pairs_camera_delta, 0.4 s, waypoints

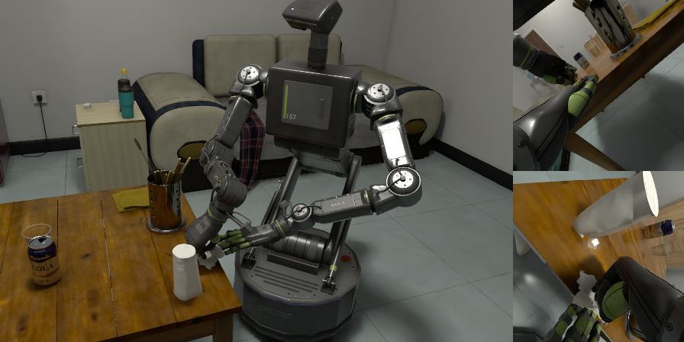R -147 236 1217, -2 66 75, -83 41 -38, 0, tips 21 44 80, 17 48 125, 6 44 74, -10 40 66, -22 39 60. L -44 258 1293, -43 85 31, 88 31 37, 27, tips 55 -104 74, 27 -143 97, 4 -150 107, -18 -145 98, -40 -123 85. Camera 1323, 5 -90 -43

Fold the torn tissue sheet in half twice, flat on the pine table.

R: position x=+0 y=+1 z=+1 rotation rx=+0.1 ry=+0.0 rz=-0.1 grip=+1 thumb thumb_x=+0 thumb_y=+0 thumb_z=-1 index index_x=-1 index_y=+5 index_z=+1 middle middle_x=+0 middle_y=-1 middle_z=+1 ring ring_x=+0 ring_y=+0 ring_z=+1 little little_x=-1 little_y=+0 little_z=+0 | L: position x=-9 y=+4 z=-5 grip=+1 thumb thumb_x=+0 thumb_y=+0 thumb_z=+0 index index_x=+0 index_y=+0 index_z=+0 middle middle_x=+0 middle_y=-3 middle_z=-4 ring ring_x=+0 ring_y=+1 ring_z=+1 little little_x=+0 little_y=+0 little_z=+0
